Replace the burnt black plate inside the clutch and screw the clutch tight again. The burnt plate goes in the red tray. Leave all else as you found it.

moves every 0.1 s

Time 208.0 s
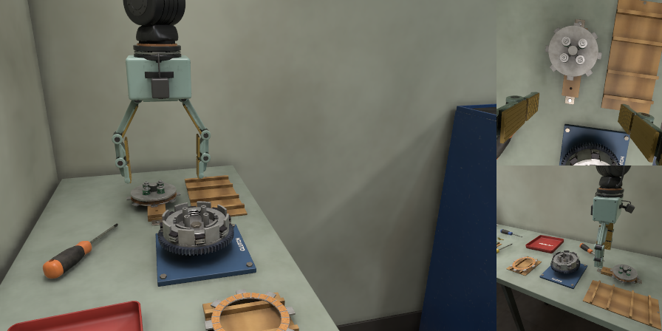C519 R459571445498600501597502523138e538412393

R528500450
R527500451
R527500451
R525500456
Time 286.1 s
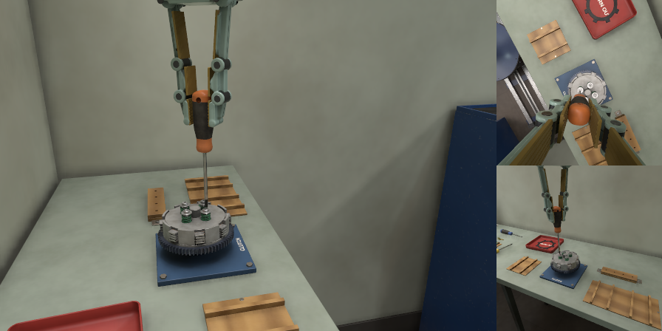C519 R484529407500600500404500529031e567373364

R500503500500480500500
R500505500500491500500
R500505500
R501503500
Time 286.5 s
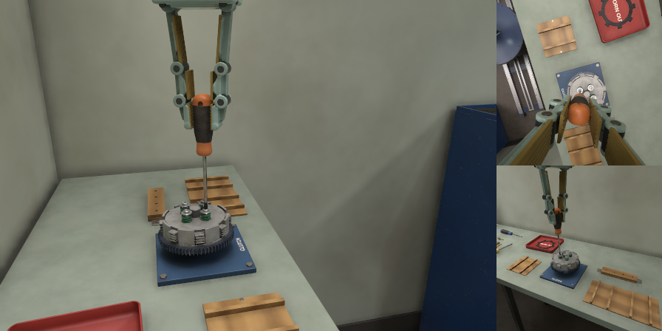C519 R484531407500600500401500517031e567374364

hold
hold
R500502499500517500500
R500502499500534500500
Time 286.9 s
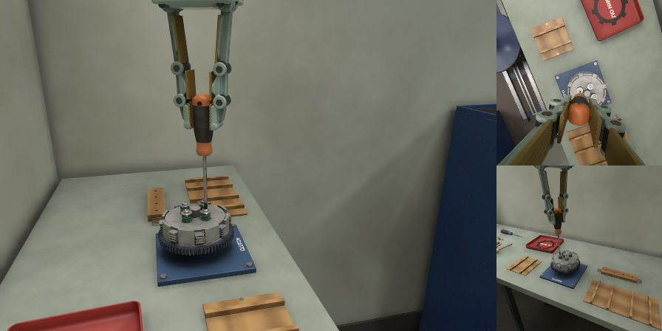C519 R484531407500600500406500533031e567374364

R499502499500541500500
R499502500499541500500
R499502500499541500500
R500502500500541500500
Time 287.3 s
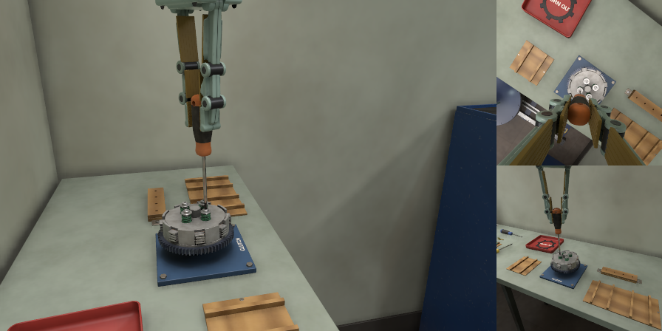C519 R483531407500600500435500576031e566374364

R500502499500541500500
R500502499500541500500
R500502500499541500500
R499502500499541500500
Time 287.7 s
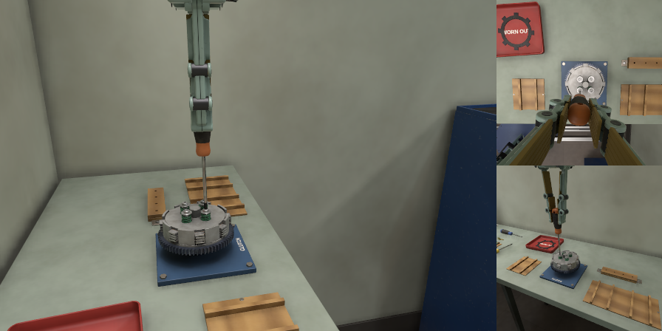C519 R483531407500600500498500600031e566374364

R499502500499541500500
R499502500500541500500
R500502500500541500500
R500502501499541500500
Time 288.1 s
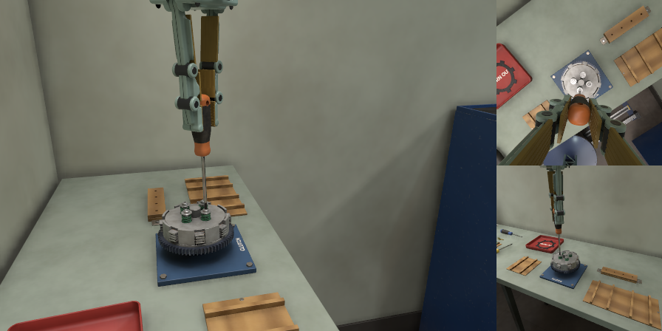C519 R483531407500600500555500583031e566374364

R500502501499541500500
R500502501499541500500
R500502500500542500500
R500502500500542500500
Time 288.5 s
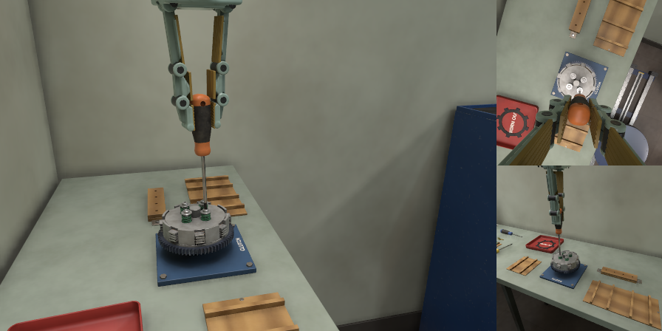C519 R483531407500600500593500536031e566374364

R500502501500541500500
R500502501499541500500
R501502501499541500500
R501502500500541500500
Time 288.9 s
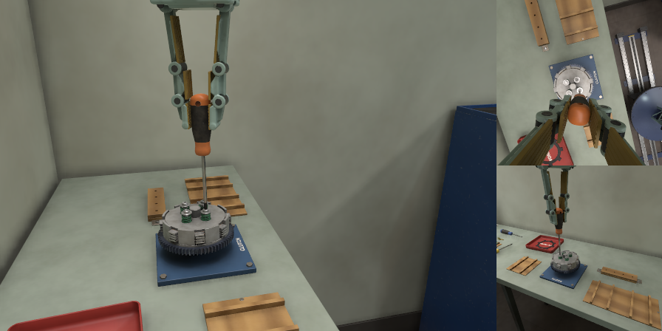C519 R483531408500600500597500477031e566374365

R501502500500541500500
R501502500500541500500
R501502501499541500500
R501502501499541500500
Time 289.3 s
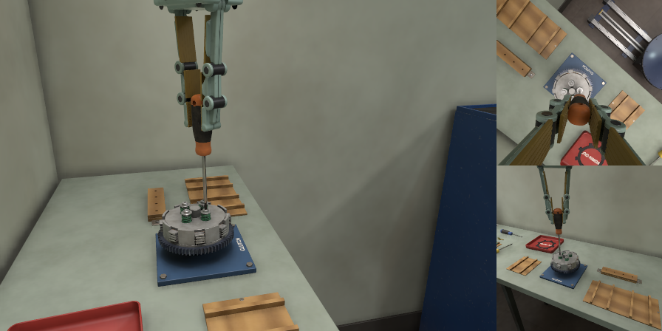C519 R483531408500600500566500425031e566374365

R501502500500541500500
R501502499500542500500
R501502500500542500500
R501502500499541500500
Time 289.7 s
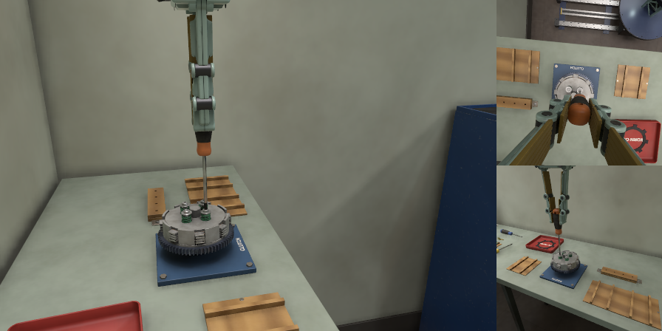C519 R484531408500600500519500402031e566374364

R501502500499541500500
R501500499500530500500
R500496499500511500500
R500494500500491500500
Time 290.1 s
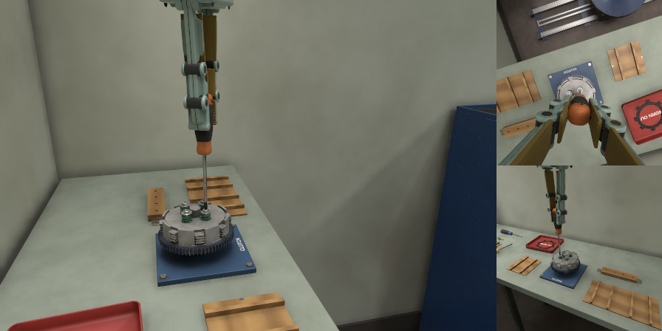C519 R484530408500600500481500402031e567374364

R500495501500472500500
R499499501500462500500
R499500500500459500500
R499500500500459500500
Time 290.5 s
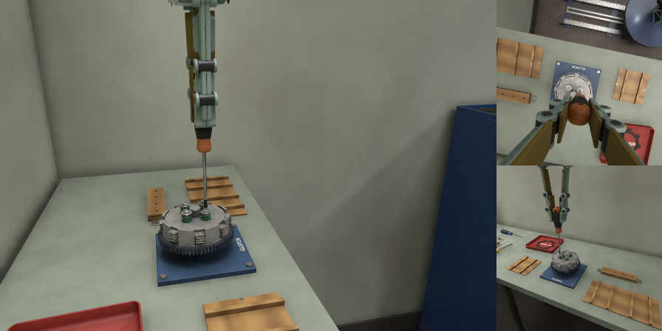C519 R484529408500600500536500407031e567373364

R499499500500459500500
R499500500500459500500
R499500500500459500500
R499500500500459500500
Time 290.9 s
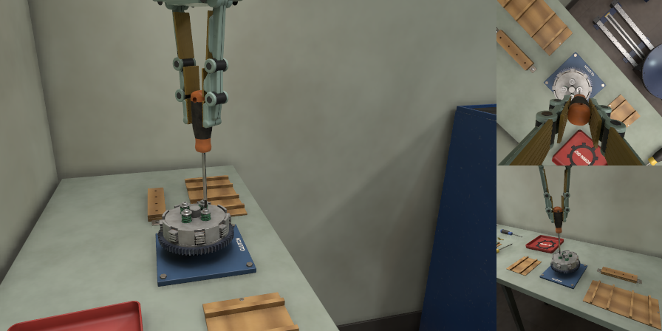C519 R483529408500600500584500445031e567374364

R499499499501459500500
R499500499501459500500
R500499499500459500500
R500500500500459500500
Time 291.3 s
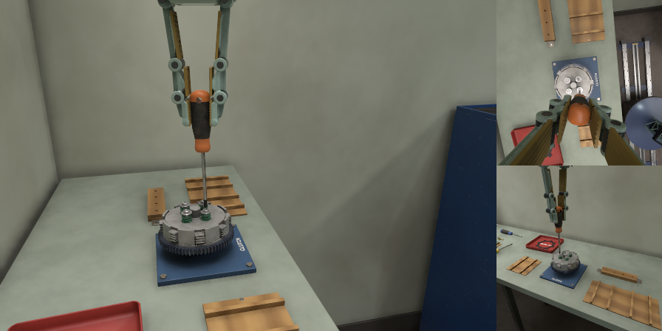C519 R483529408500600500600500505031e567373364

R500500499500459500500
R499500499500459500500
R500500499500459500500
R500500499500459500500
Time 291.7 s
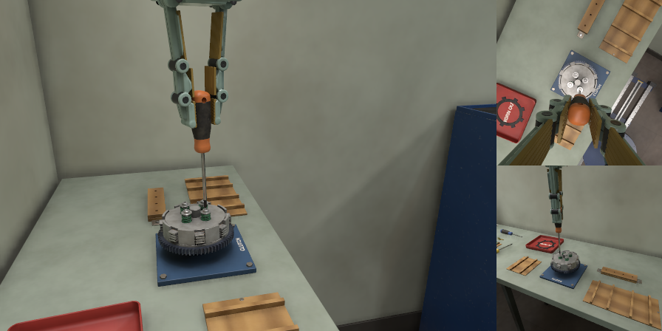C519 R483529407500600500578500562031e567373364

R500499499500459500500
R500499499500459500500
R501500500500459500500
R501500500500458500500
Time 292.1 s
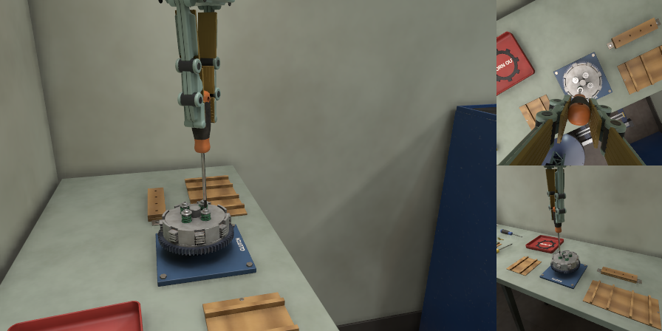C519 R483529407500600500527500596031e567373364

R501500500500458500500
R501500499501459500500
R501500499501459500500
R501499500500459500500
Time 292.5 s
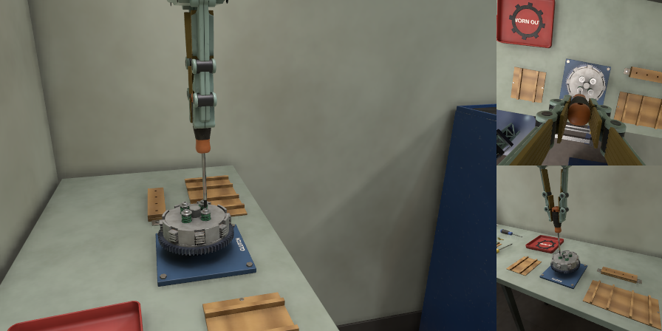C519 R483529407500600500465500594031e567373364

R501500500500459499500
R501500500500459500500
R501500500500459500500
R501499501500459500500
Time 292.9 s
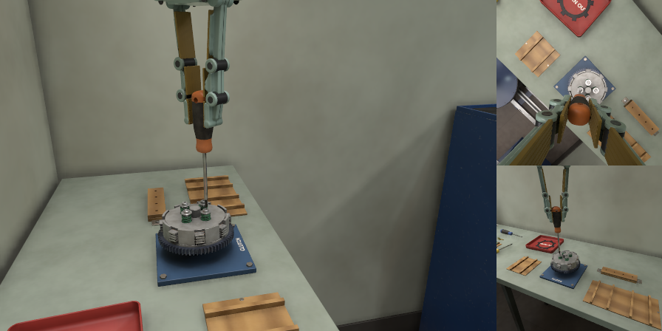C519 R484529407500600500417500556031e567373364

R500500501500459500500
R501501500500466500500
R501503500500480500500
R500505500500492500500
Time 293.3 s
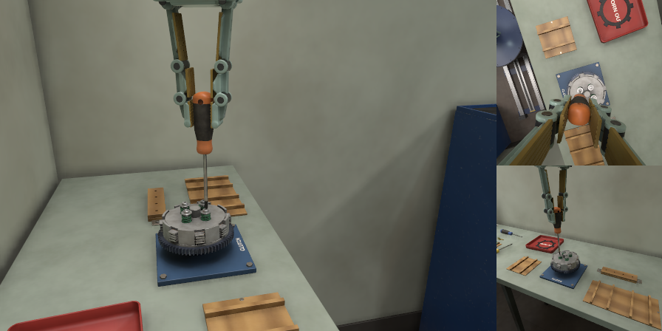C519 R484530407500600500402500518031e567373364

R500505500
R500503500
hold
R500502500
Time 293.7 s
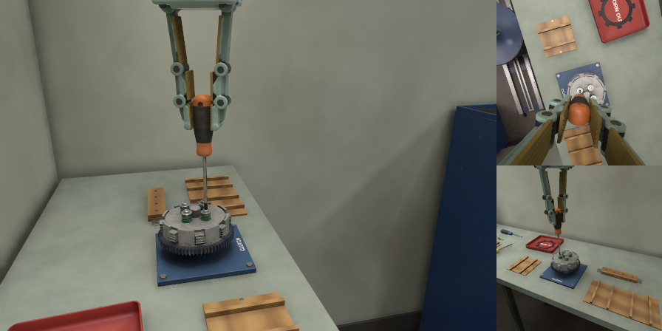C519 R484531407500600500401500517031e567374364

hold
R501502500500500500500
R500502500500509500500
R500502500500525500500
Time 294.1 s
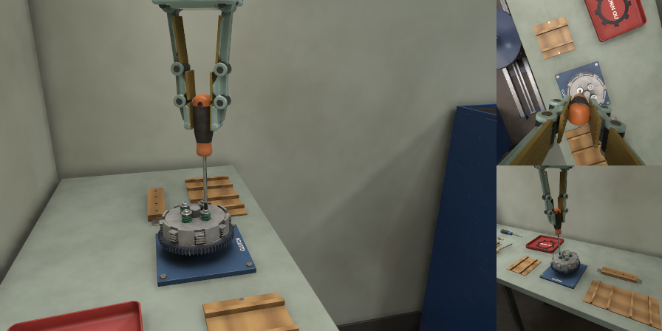C519 R484531407500600500404500527031e567374364

R499502499500537500500
R499502499500540500500
R499502499500541500500
R500502500499541500500
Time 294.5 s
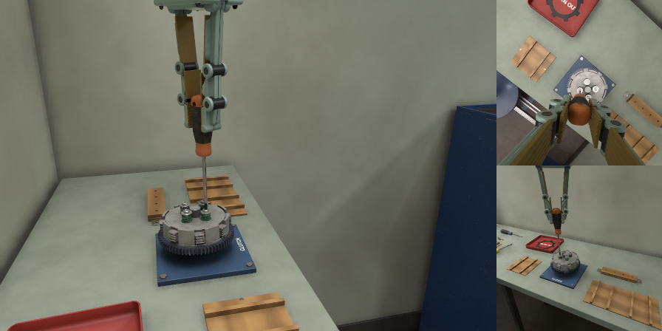C519 R483531407500600501435500576031e566374364

R500502500499541500500
R500502500499541500500
R499502500500541500500
R499502500500541500500
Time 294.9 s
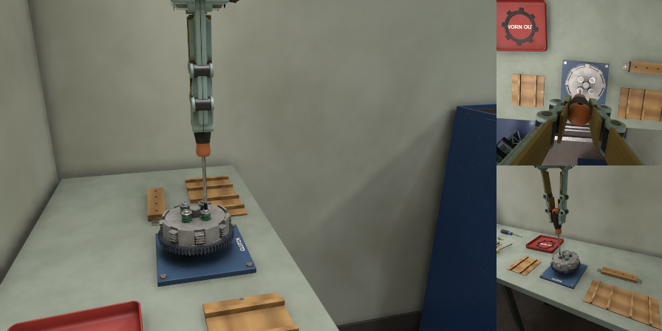C519 R483531407500600500490500600031e566374364

R499502500499541500500
R500502500499541500500
R500502500500541500500
R500502500500541500500
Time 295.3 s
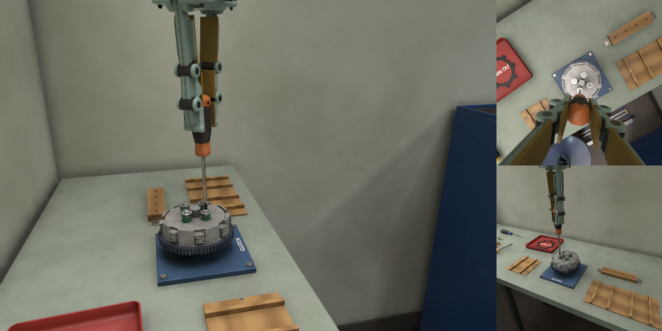C519 R483531407500600501549500587031e566374364

R499502501499541500500
R500502501499541500500
R500502501499541500500
R500502500500541500500
